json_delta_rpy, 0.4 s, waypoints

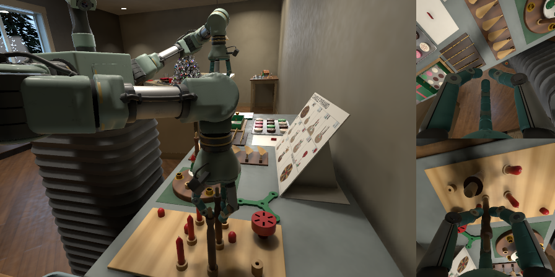R 531 -291 102, 0 0 -100, -77 64 0, 12, tips 0 -13 147, 13 7 147, -13 7 147. L 423 296 322, 0 0 -100, -1 -100 0, 14, tips 0 15 147, 13 -8 147, -13 -8 147. Base. Camera 614 -660 401, -24 91 -33, 97 24 -4

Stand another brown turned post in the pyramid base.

{"right": {"position": {"x": 0.2, "y": 0.5, "z": 15.1}, "grip": 0.06, "thumb": {"thumb_x": 0.0, "thumb_y": 19.9, "thumb_z": -12.8}, "index": {"index_x": -25.7, "index_y": -14.5, "index_z": -18.7}, "middle": {"middle_x": 25.8, "middle_y": -14.5, "middle_z": -18.7}}, "left": {"position": {"x": 0.2, "y": -0.2, "z": 0.0}, "thumb": {"thumb_x": 0.0, "thumb_y": -0.2, "thumb_z": -0.1}, "index": {"index_x": -0.3, "index_y": -0.1, "index_z": -0.1}, "middle": {"middle_x": 0.3, "middle_y": -0.2, "middle_z": -0.1}}, "base": {"forward": -0.1, "left": 0.0, "turn_left": 0.0}}
